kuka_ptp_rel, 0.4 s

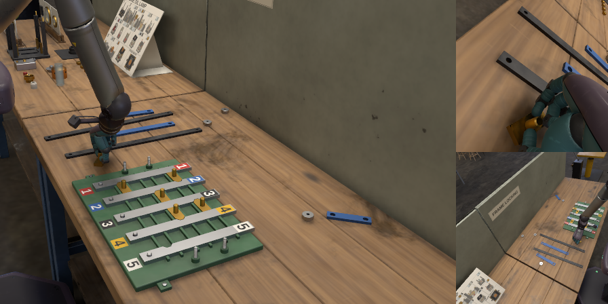R joints 54 60 20 109 17 38 -146, 349 -108 7, 0 0 -100, 0 100 0, 8, tips 17 31 106, 18 64 108, 6 43 74, -10 40 66, -21 40 60. Torso joints 774. Base. Camera -24 -1387 702, 47 76 -45, 86 -51 5

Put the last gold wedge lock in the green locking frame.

GRIP(2.2)
SET_thumb({thumb_x 1.0, thumb_y 0.7, thumb_z 0.1})
SET_index({index_x 1.3, index_y -5.2, index_z 0.3})
